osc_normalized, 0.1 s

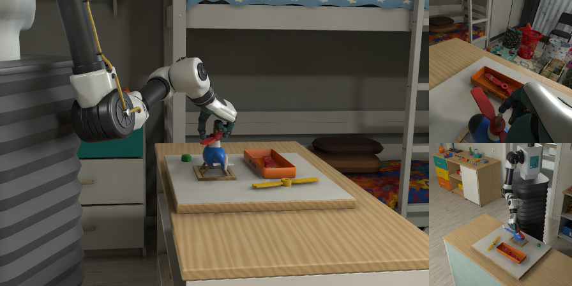R 462 -320 134, 34 30 -89, 67 -74 1, 29, tips 15 16 124, 15 78 125, 6 43 73, -10 41 62, -22 40 57. Base. Camera -952 -856 419, 92 35 -20, 36 -93 2

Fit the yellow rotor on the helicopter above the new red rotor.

[0.000, 0.000, 0.062, 0.000, 0.000, 0.000, 0.39, 0.000, 0.000, 0.000, 0.000, 0.000, 0.000, 0.000, 0.000, 0.000, 0.000, 0.000, 0.000, 0.000, 0.000, 0.000, 0.000, 0.000, 0.000]
